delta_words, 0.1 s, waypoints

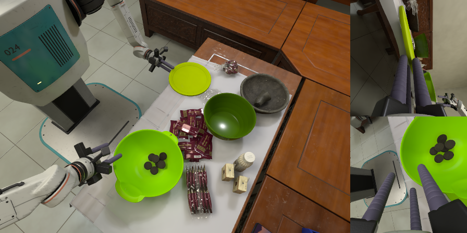R -246 699 211, 27 78 57, 96 -19 -21, 60. L -20 845 757, 79 3 -61, 3 -100 -2, 15. Camera 847, -1 88 47, 100 1 0

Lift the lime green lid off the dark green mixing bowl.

R right 5 down 15 away 5 L right 0 tipaway 0 open 31
